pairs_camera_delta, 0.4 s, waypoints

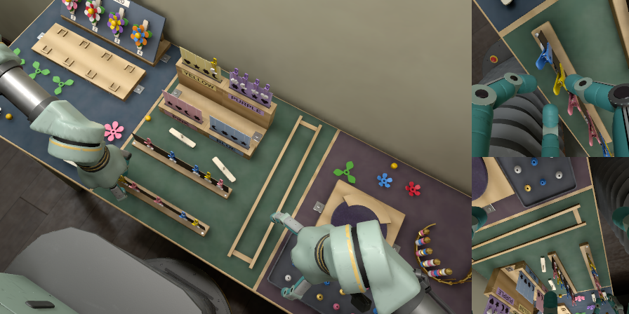R 119 173 686, -14 22 97, -98 9 -16, 135, tips 0 -76 146, 65 37 147, -65 38 146. L -266 55 839, -3 36 93, 50 -80 32, 32, tips 0 25 147, 21 -12 147, -20 -11 147. Base. Camera 897, 3 -36 -93

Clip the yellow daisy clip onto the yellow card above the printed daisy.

R: position x=+0 y=+0 z=+0 grip=+1 thumb thumb_x=+0 thumb_y=+0 thumb_z=+0 index index_x=+0 index_y=+0 index_z=+0 middle middle_x=+0 middle_y=+0 middle_z=+0 | L: position x=-1 y=+0 z=+0 rotation rx=+0.3 ry=-0.2 rz=+0.1 grip=-9 thumb thumb_x=+0 thumb_y=+1 thumb_z=+0 index index_x=-7 index_y=+4 index_z=+0 middle middle_x=+7 middle_y=+4 middle_z=+0 | base forward=+1 left=+0 turn_left=+0.0
